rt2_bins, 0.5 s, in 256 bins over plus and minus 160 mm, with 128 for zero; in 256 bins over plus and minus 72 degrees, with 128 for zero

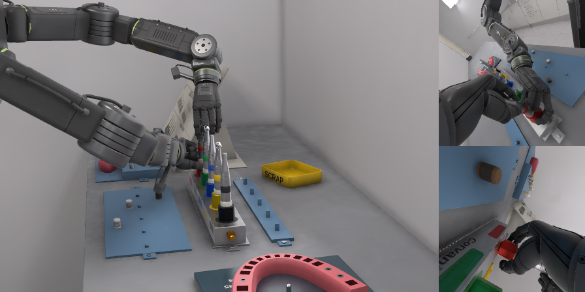R 540 164 57, 87 26 -41, -29 96 0, 35, tips 13 15 104, 20 63 106, 5 64 106, -8 34 55, -18 33 50. L 540 165 134, 1 1 -100, 21 98 1, 7, tips 14 -29 104, 19 -51 105, 2 -47 105, -11 -44 102, -23 -45 92. Base. Camera 329 -1433 514, 15 96 -25, 99 -16 -3

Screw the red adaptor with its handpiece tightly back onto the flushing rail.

0 128 128 128 128 128 134 183 128 132 128 128 128 128 128 124 128 128 128 128 128 128 128 128 128 128 127 128 101 255 127 128 128 128 129 128 128 128 128 128 128 128 128 128 128 128 128 128
